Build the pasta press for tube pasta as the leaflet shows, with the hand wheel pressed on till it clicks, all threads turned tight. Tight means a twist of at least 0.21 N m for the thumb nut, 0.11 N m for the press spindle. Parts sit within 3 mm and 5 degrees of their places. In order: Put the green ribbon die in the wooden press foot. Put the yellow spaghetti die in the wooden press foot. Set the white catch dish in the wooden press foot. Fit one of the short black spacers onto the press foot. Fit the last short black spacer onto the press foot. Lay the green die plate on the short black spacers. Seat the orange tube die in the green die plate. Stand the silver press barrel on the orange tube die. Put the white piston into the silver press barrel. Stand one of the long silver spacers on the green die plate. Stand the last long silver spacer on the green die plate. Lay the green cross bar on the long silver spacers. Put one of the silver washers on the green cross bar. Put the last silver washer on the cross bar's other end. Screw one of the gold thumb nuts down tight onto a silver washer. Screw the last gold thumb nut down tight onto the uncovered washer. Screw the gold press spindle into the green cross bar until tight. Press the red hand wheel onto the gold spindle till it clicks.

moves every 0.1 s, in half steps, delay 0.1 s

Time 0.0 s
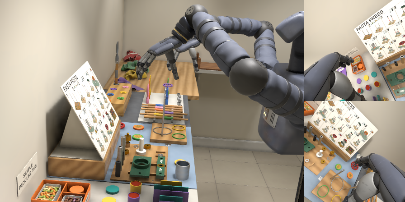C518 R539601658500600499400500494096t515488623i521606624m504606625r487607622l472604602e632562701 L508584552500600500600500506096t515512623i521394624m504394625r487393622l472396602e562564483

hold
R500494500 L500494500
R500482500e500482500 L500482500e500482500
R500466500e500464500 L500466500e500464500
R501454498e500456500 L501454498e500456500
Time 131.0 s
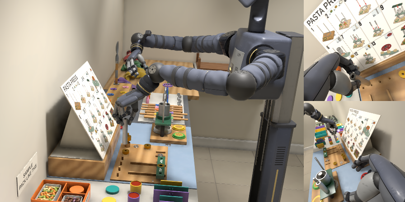C518 R494622710548573452430500429062t514508624i524585625m506585625r490540566l478539560e557597786 L483636585500600500600500507010t515465624i524442625m505440625r490459558l478459552e572585537

L540436573
L540442576t501487496r500499499l500499499
L542446577
L544450581
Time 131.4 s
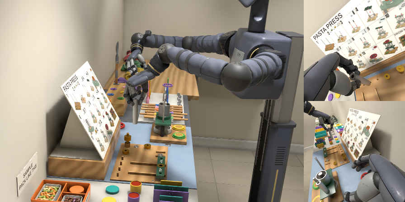C518 R494622710548573452430500429062t514508624i524585625m506585625r490540566l478539560e557597786 L492622601500600500600500507010t515465624i524442625m505440625r490459556l478458551e568579539

L545454582500502500500r499498499
L547458584e461466538
L546460585
L546462585
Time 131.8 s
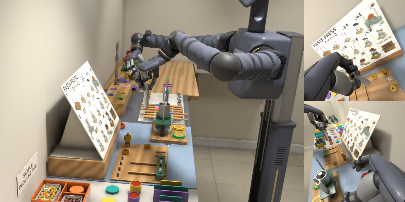C518 R494622710548573452430500429062t514508624i524585625m506585625r490540566l478539560e557597786 L502612620499600500600501507010t515465624i524442625m505440625r490457555l478458551e560573546

L547466586
L547470589
L547472589e456464574
L547482586e460464578
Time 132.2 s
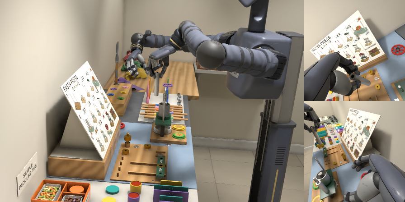C518 R494622710548573452430500429062t514508624i524585625m506585625r490540566l478539560e557597786 L512605639499600500600501507010t515465624i524442625m505440625r489457555l478458551e550566559

L547494584
L537508566
L521520539
L508520516
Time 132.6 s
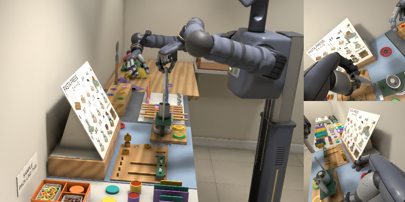C518 R494622710548573452430500429062t514508624i524585625m506585625r490540566l478539560e557597786 L521604656499600500600501507010t515465624i524442625m505440625r489457555l478458551e542560575

hold
hold
hold
hold
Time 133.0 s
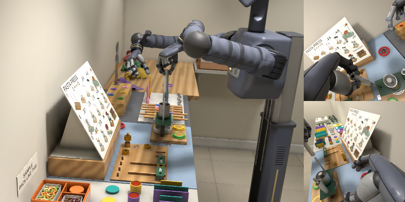C518 R493622710548573452430500429062t514508624i524585625m506585625r490540566l478539560e557597786 L521606657500600500600500507010t515465624i524442625m505440625r489457555l478458551e540562578

L500502500502500501500
L501504498503500502500
L501506498503500502500
L501510498
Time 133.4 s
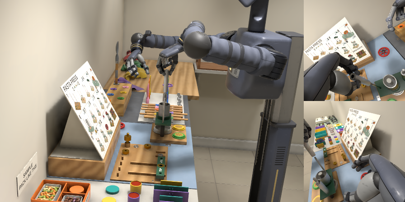C518 R493622710548573452430500429062t514508624i524585625m506585625r490540566l478539560e557597786 L521607657499600501600501507010t515465624i524442625m505440625r489457555l478458551e540562577

L502514501
L500516500
L500514500
L500514500
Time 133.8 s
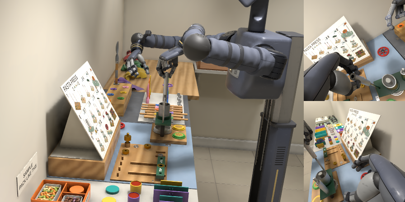C518 R494622710548573452430500429062t514508624i524585625m506585625r490540566l478539560e557597786 L521610657498600502600501507010t515465624i524442625m505440625r489457555l478458551e540564577

L500516500
L501518498
L501518498
L500516500t500487496i498508498
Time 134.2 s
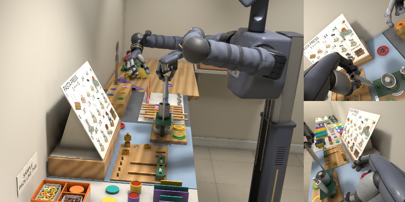C518 R494622710548573452430500429062t514508624i524585625m506585625r490540566l478539560e557597786 L521614657498600502600502507010t515465624i524442625m505440625r489457555l478458551e540566577

L500510500
hold
hold
hold
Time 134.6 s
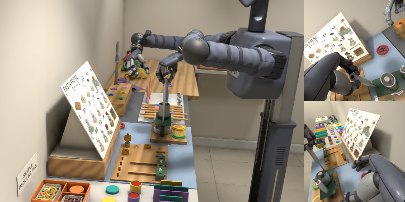C518 R494622710548573452430500429062t514508624i524585625m506585625r490540566l478539560e557597786 L521616657498600502600502507010t514466624i523442626m505440625r489457555l478458551e539568577

L500518500
L500542500
L500564500e495532504
L500580500e494536501
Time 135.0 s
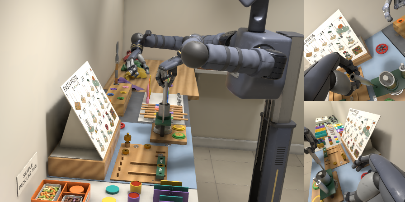C518 R494622710548573452430500429062t514508624i524585625m506585625r490540566l478539560e557597786 L521622657498600502600501507010t514466624i523442626m505440625r489457555l478458551e539570577

L501584498
L501578498
L501560498
L501538498
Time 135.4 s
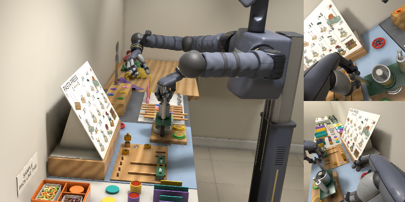C518 R494622710548573452430500429062t514508624i524585625m506585625r490540566l478539560e557597786 L521638657498600502600501506010t514466624i523442626m505440625r489457555l478458551e538580578

L501518498
hold
hold
Lt501493498i499504498m500503499
Lt500501500i500501500m500501500
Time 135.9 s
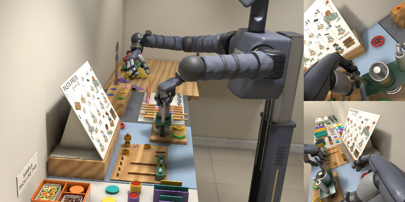C518 R494622710548573452430500429062t514508624i524585625m506585625r490540566l478539560e557597786 L521643657498600502600502507010t514465624i523442626m505440625r489457555l478458551e538583578

Lt500502500i500499500m500499500
Lt500503500i500498500m500497500
Lt500503500i499496500m500496500
Lt500507500i500490500m500492500r500501502l500501501
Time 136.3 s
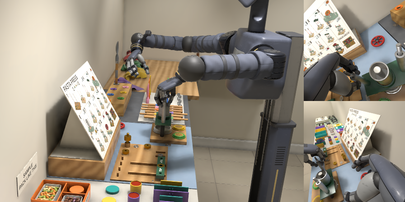C518 R494622710548573452430500429062t514508624i524585625m506585625r490540566l478539560e557597786 L521643657498600502600502507014t514468624i524440626m505438625r489457555l478458551e538583578

Lt500514500i500481499m500486500r501504504l501503503
Lt501512500i500487499m501489500r500501505l501501504
Lr500501503l501501506
Lr500499505
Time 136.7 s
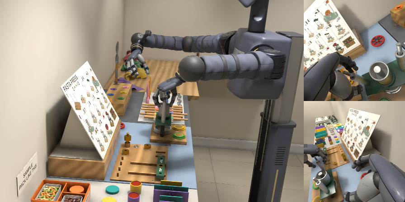C518 R494622710548573452430500429062t514508624i524585625m506585625r490540566l478539560e557597786 L522643657498600502600501507041t514480624i523424625m506425625r490460559l478460553e538583578

Li500501500l500501504
Ll500500502
L500490500r500500502
L500472500l501500501
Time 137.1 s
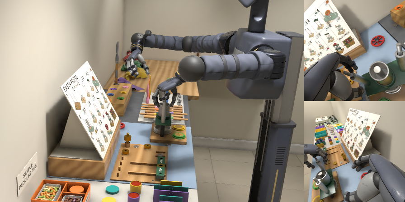C518 R494622710548573452430500429062t514508624i524585625m506585625r490540566l478539560e557597786 L521643657498600502600502507044t515483624i523424625m506424625r490459564l478461559e538583578

L500458490r500501501e505470484
L499456474r500501501e512466471
L498468450500502500500
L495492421500504500500
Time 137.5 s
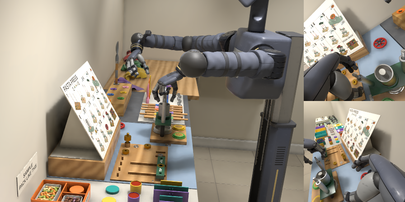C518 R493622710548573452430500429062t514508624i524585625m506585625r490540566l478539560e557597786 L521636655498600502600502507044t515483624i523424625m506424625r490459565l479461560e539578575

L494510402498506499500
L495522395498506499500e572508399
L495530398500506500500e583512402
L495532401500504500500e588516411
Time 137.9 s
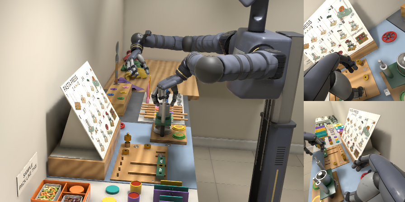C518 R493622710548573452430500429062t514508624i524585625m506585625r490540566l478539560e557597786 L520636635499600501600501503044t515483624i523424625m506424625r490460566l479461560e552578554

L496534404498504499500e588514424
L496538404498504499500e589512433
L496544404498504499500e591514444
L495546405500506500500e590516455
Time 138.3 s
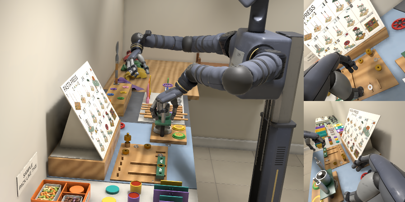C518 R494622710548573452430500429062t514508624i524585625m506585625r490540566l478539560e557597786 L519644613499600501600501499044t515483624i523424625m506424625r490460566l479461560e571581537

L493548407500506500500e584512463
L495552408498504499500
L496556416497504500500
L496560426499504502500
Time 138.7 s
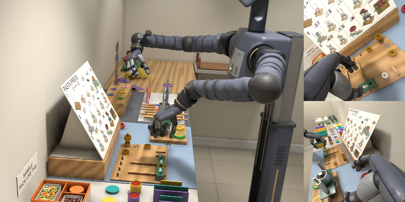C518 R494622710548573452430500429062t514508624i524585625m506585625r490540566l478539560e557597786 L518655592500600500600500495044t515483624i523424625m506424625r490460566l479461560e590584528

L497556445500502500500
L497544468
L499528489
hold
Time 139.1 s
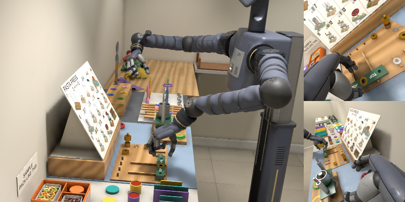C518 R494622710548573452430500429062t514508624i524585625m506585625r490540566l478539560e557597786 L517667580500600500600500493044t515483624i523424625m506424625r490460566l479461560e596587527

hold
L500500500
hold
L500506500
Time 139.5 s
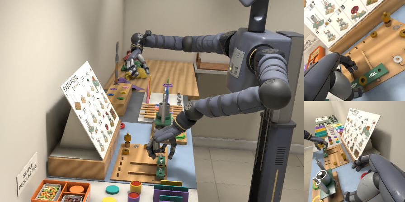C518 R494622710548573452430500429062t514508624i524585625m506585625r490540566l478539560e557597786 L517669579500600500600500493044t515483624i523424625m506424625r490460566l479461560e596587527

L499518502
L499532502
L500540500
L501538498
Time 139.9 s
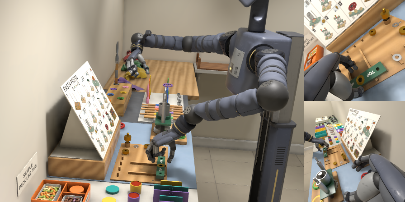C518 R494622710548573452430500429062t514508624i524585625m506585625r490540566l478539560e557597786 L517674579500600500600500493044t515483624i523424625m506424625r490460566l479461560e594589527

L500528500502500501500e490506503
L500516500
hold
hold
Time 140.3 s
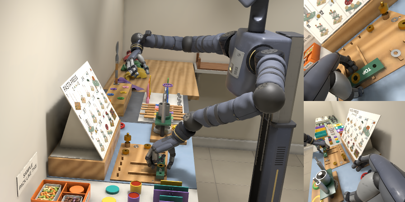C518 R494622710548573452430500429062t514508624i524585625m506585625r490540566l478539560e557597786 L517679579500600500600501493044t515483624i523424625m506424625r490460566l479461560e592591528

hold
Lt500495500i500504500m500504500
hold
Li500504500m500504500
Lt500496500i500504500m500504500
Li500504500m500504500
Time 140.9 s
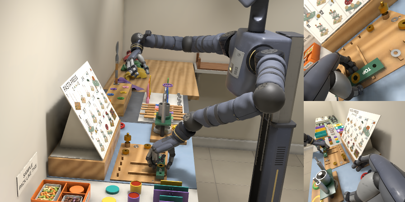C518 R494622710548573452430500429062t514508624i524585625m506585625r490540566l478539560e557597786 L517679579500600500600500493036t515479624i523428625m506428625r490460566l479461560e592591528

Lt500496500i500504500m500504500
Lt500496500i500504500m500504500
Lt500496500i500501500m500504500
Lm500501500
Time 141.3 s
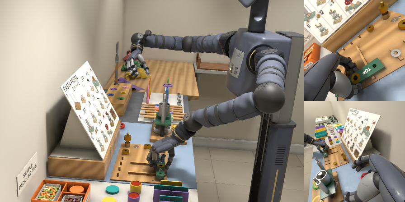C518 R494622710548573452430500429062t514508624i524585625m506585625r490540566l478539560e557597786 L517679579500600500600500493028t515475625i523432625m506432625r490460566l479461560e592591528

Lt501489497i500504499m500504498r500500498l500500498
Lt501482495i499508498m499507497r500500497
Lt501481494i499509497m499509496r500500497l501500497
L500490500t501481494i499511497m499510496r500500497
L500472500m500510497r500500497l501500497
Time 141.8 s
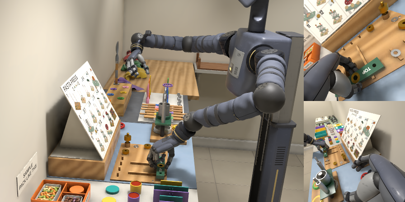C518 R494622710548573452430500429062t514508624i524585625m506585625r490540566l478539560e557597786 L517679579500600500600500493026t515473624i523432625m506433625r490460564l479461558e592591528

L497450508i499510498r500500497
L493432520r500500497l500500498
L486424537r500499497l500500498
L482424557
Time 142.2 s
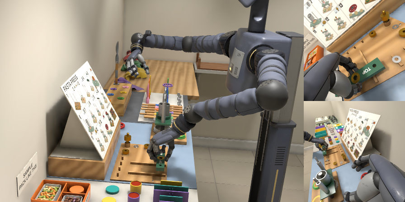C518 R494622710548573452430500429062t514508624i524585625m506585625r490540566l478539560e557597786 L516669581499600500600501493025t515473624i524433625m506433625r490460560l479461554e594588527

L480430573r500499498l500499498e444476517
L479436580
L482440582
L487442586r499499499l500499499
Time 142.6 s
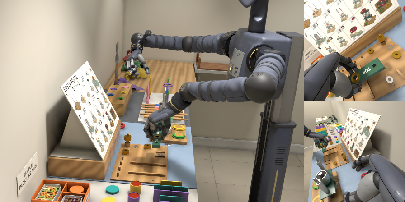C518 R494622710548573452430500429062t514508624i524585625m506585625r490540566l478539560e557597786 L512654596499600500600501493025t515473624i524433625m506433625r491459557l479460552e583583531

L490444588
L492448590e425472548
L495450589r500498499
L499452590
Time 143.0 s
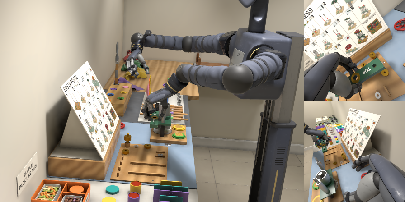C518 R494622710548573452430500429062t514508624i524585625m506585625r490540566l478539560e557597786 L510642615500600500600500493025t515473624i524433625m506433625r490458556l478459551e567579540

L505454592
L508456594e436470574
L511460594
L517462593
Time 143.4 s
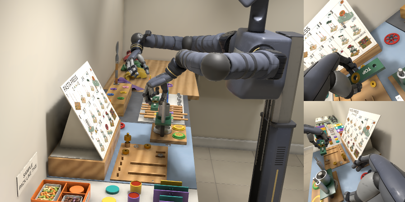C518 R494622710548573452430500429062t514508624i524585625m506585625r490540566l478539560e557597786 L510632636500600500600500493025t515473624i524433625m506433625r490457556l478459551e552573555

L524466594
L528470595e457476593
L532478590e464478593
L537488584e472484587
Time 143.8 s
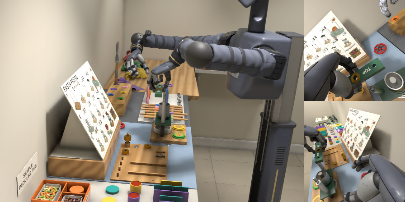C518 R493622710548573452430500429062t514508624i524585625m506585625r490540566l478539560e557597786 L515624657500600500600500493025t515473624i524433625m506433625r490457556l478459551e541568574

L535500567e480496573
L522514540
L512516517
L505508504
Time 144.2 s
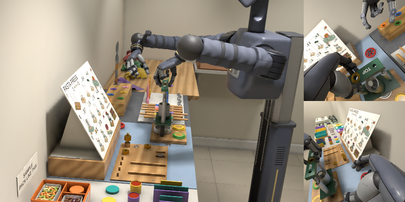C518 R494622710548573452430500429062t514508624i524585625m506585625r490540566l478539560e557597786 L521624671500600500600500493025t515473624i524433625m506433625r490457556l478459551e536567589

hold
hold
hold
hold
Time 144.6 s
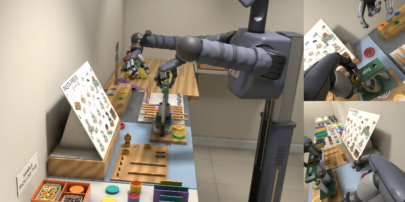C518 R494622710548573452430500429062t514508624i524585625m506585625r490540566l478539560e557597786 L522626672500600500600500493025t515473624i524433625m506433625r490457556l478459551e535568590

L501502498502500501500
L501508498
L501514498
L500518500
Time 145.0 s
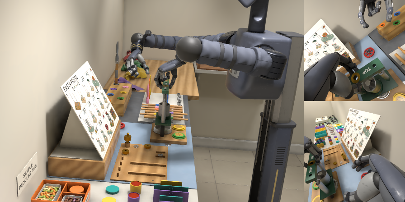C518 R494622710548573452430500429062t514508624i524585625m506585625r490540566l478539560e557597786 L522627672499600501600501493025t515473624i524433625m506433625r490457556l478459551e535568590

L500518500
L500518500
L500518500
L500518500
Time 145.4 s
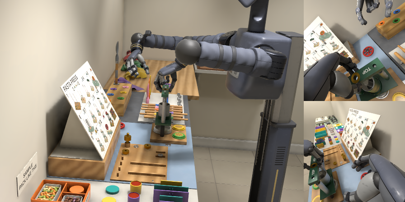C518 R493622710548573452430500429062t514508624i524585625m506585625r490540566l478539560e557597786 L522631672499600501600501493025t515473624i524433625m506433625r490457556l478459551e535571590

L501516498
L501510498
hold
Lt502482495i499511497l500499500
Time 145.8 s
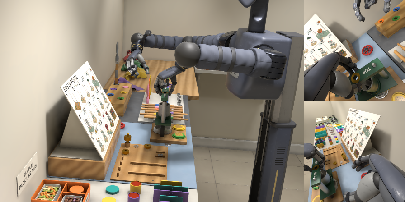C518 R493622710548573452430500429062t514508624i524585625m506585625r490540566l478539560e557597786 L522634672499600501600501493025t515473624i524433625m506433625r490457556l478459551e535573590

hold
hold
L500506500
L500512500
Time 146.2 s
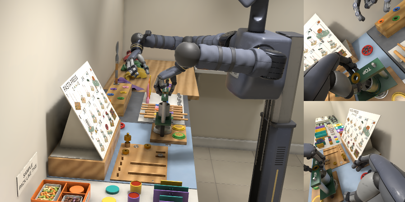C518 R494622710548573452430500429062t514508624i524585625m506585625r490540566l478539560e557597786 L522634672499600501600501493025t515473624i524433625m506433625r490457556l478458551e535573590

L502510501
hold
hold
hold
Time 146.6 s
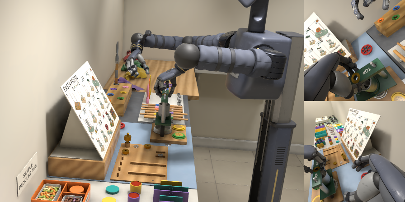C518 R494622710548573452430500429062t514508624i524585625m506585625r490540566l478539560e557597786 L522636672499600501600501493025t515473624i524433625m506433625r490457556l478458551e534575591

Lt501490498i499505499m500505498
Lt499500500i500501500m500501500
L500496500t500501500i500498500m500498500
L501494498t500502500i500497500m500497500
L501488498t500503500i500496500m500496500
L500478500t500506500i500495500m500495500r500501502l500501501
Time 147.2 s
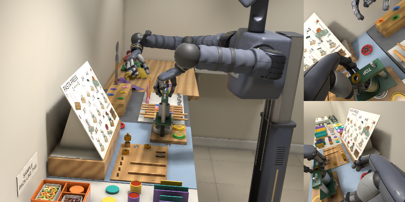C518 R494622710548573452430500429062t514508624i524585625m506585625r490540566l478539560e557597786 L522636672499600501600501493030t515476625i524431625m507431625r490457556l478458551e534574591

L500462500t500505500i500496500r500504504l501502505e504470498
L500452500t500503500r500501505l500501503
L501458498m500499500r500501503l501501505
L501472498r500499504l501501504
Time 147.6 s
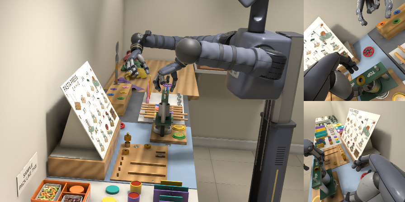C518 R494622710548573452430500429062t514508624i524585625m506585625r490540566l478539560e557597786 L522628672499600501600501493040t515481625i524426626m507426625r490459559l478460554e535569590

L500486500
Lr500500503l500501502
hold
Lr500500502l500500501
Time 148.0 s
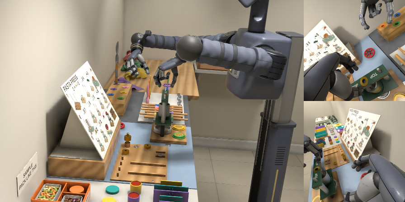C518 R494622710548573452430500429062t514508624i524585625m506585625r490540566l478539560e557597786 L522624672499600501600501493040t515481625i524426626m507426625r490459564l479461559e536567590

Lr500500501
Lt500503501i499495501m499504498
Lt500512502i497485502m498517487
Lt500523500i495475500m499529468r500501501
Lt500526498i494476497m501523459
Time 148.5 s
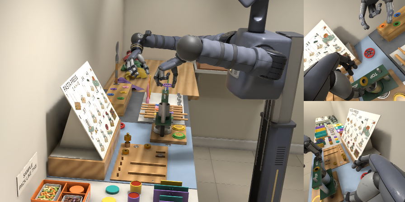C518 R494622710548573452430500429062t514508624i524585625m506585625r490540566l478539560e557597786 L522624672499600501600501493048t515489626i522415628m505439616r490459565l478461559e536567590

Lt500519497i494485496m501511466
Lm501503485
Lm500501494
Lm500500497
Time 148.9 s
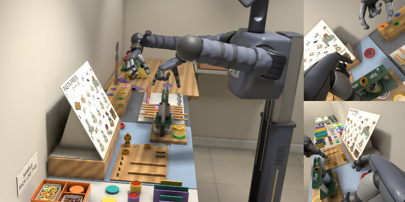C518 R494622710548573452430500429062t514508624i524585625m506585625r490540566l478539560e557597786 L522624672499600501600501493071t515512623i515395624m506457577r490460566l478461559e536567590

hold
hold
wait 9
L489490491500492500500t500492502i500508502
L475484481500482500500t500484501i500517499
